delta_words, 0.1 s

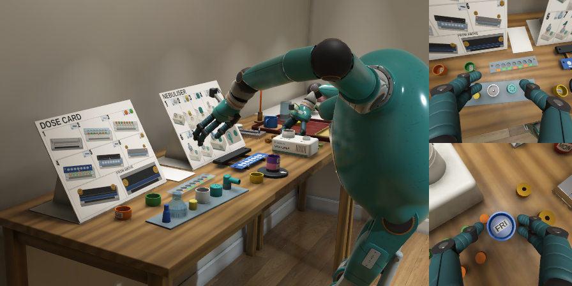R 339 576 2318, -46 85 -26, -50 -1 86, 57, tips 0 -38 145, 12 37 147, -12 37 146. L -6 398 1590, -46 79 41, 67 0 74, 65, tips 0 42 146, 12 -40 147, -12 -40 147. Base. Camera 602, 1 25 97, 100 -3 0

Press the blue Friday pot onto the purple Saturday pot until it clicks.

R right 0 close 9t500504500i500495500m500495500 L right 0 open 1t500500500i500499500m500500500
